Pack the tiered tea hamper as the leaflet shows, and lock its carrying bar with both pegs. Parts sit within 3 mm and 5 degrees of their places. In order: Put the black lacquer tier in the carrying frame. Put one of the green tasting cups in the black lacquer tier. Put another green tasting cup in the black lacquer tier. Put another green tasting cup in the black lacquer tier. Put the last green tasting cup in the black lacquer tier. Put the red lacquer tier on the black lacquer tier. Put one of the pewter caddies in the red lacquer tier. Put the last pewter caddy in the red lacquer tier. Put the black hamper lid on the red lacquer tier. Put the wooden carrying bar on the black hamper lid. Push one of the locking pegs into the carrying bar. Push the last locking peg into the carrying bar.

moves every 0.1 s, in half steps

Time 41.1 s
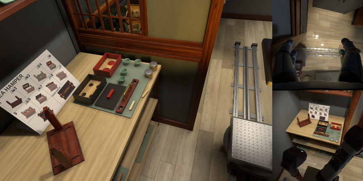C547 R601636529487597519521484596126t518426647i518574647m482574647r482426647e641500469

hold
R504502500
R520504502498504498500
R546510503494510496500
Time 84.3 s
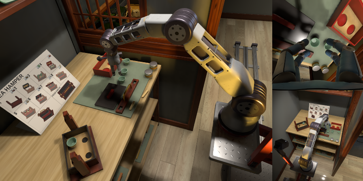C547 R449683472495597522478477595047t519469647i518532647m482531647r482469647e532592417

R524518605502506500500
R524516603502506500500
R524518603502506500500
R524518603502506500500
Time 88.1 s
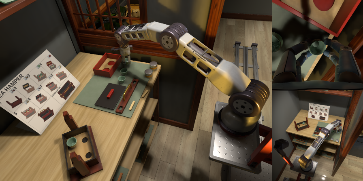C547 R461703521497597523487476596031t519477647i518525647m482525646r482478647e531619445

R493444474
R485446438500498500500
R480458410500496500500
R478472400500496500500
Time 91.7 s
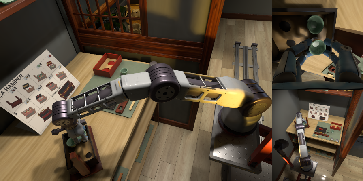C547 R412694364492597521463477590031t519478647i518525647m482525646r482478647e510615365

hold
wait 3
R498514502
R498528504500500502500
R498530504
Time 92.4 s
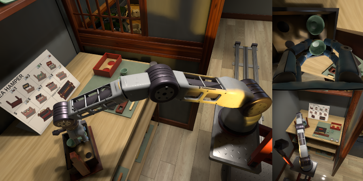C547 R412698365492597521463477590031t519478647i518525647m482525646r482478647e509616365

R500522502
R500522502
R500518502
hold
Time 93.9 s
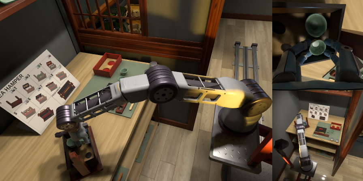C547 R412702365491597521463477590034t519476647i518526647m482526647r482476647e509617365

Rt500499500i500501500m500502500r500499500
Rt500494500i500505500m500505500r500494500
R500502500i500505500m500505500r500494500
Rm500503500
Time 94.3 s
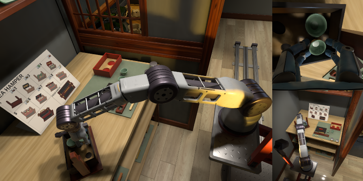C547 R412702365491597521463477590043t519471647i518530647m482530647r482471647e509617365

Ri500501500
R500488500t499500500
R500468500
R500444494m500499500
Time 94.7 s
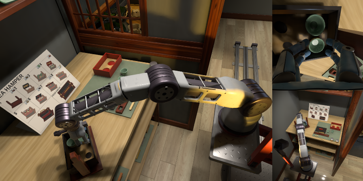C547 R412698365491597521463477590044t518470647i518530647m482530647r482470647e509616365

R502428484
R504416482
R504410492
R506406504
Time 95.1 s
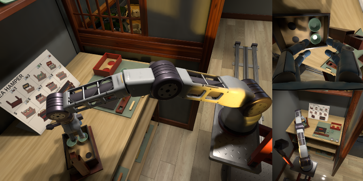C547 R413679363491597521463477590044t518470647i518530647m482530647r482470647e511612364

R508408516
R511414526
R513420534
R515434536
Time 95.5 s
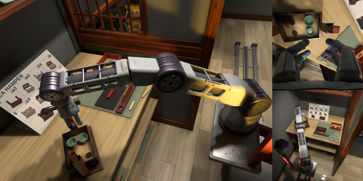C547 R415661369491597521463477590044t518470647i518530647m482530647r482470647e514606367

R513452530
R508472518
R502488508
hold
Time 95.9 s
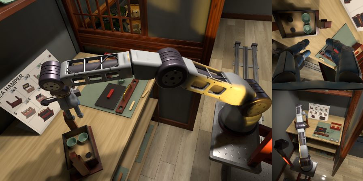C547 R416655372491597521463477590044t518470647i518530647m482530647r482470647e516603369

hold
hold
B500505500
B500516500
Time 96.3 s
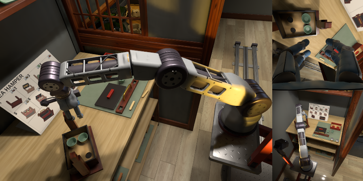C547 R416655371491597521463477590044t518470647i518530647m482530647r482470647e516603369

B500531500
B500544500
B499553500
B499555500
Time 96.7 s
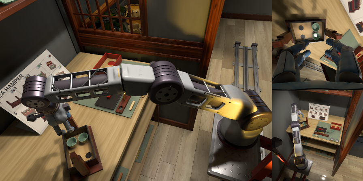C547 R409655352491597521463477590044t518470647i518530647m482530647r482470647e510603353

R500500500 B500552500
B500543500
B500530500
B500513500
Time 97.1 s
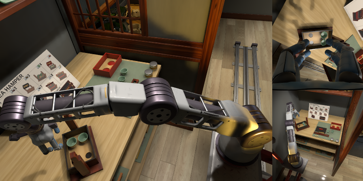C547 R403656336491597521463477590044t518470647i518530647m482530647r482470647e503603335

hold
hold
hold
hold
hold
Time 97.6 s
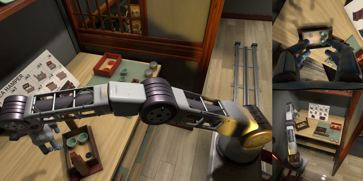C547 R403656337491597521463477590044t518470647i518530647m482530647r482470647e503603335

R509506526498506500500t500498500i500501500m500502500r500498500
R519514554494514502500
R530520577492522504500
R536522589492526502500
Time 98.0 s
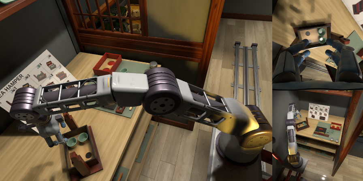C547 R407658347492598519473480594046t518468647i518531647m482531647r482469647e507596340

R536524597490528502500
R536526599490530504500
R538524599490530504500
R538524599490530502500
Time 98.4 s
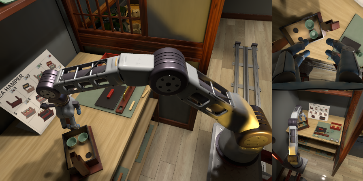C547 R415664368493599513495487599046t518468647i518531647m482531647r482468647e513589352

R538526599490530502500
R536526599490530504500
R538524599490532504500
R538526599490532502500
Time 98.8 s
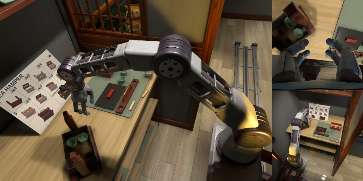C547 R423669390493599507518495598046t518468647i518531647m482531647r482468647e518586363

R538524599490530504500
R536526599488530504500
R538524599488532504500
R538528599490532502500
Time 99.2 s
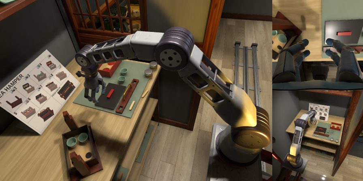C547 R431675411491600500541504591047t518468647i518531647m482531647r482468647e521587375

R538526599490532502500
R536528599490530504500
R538524599490530504500
R538526597490530504500
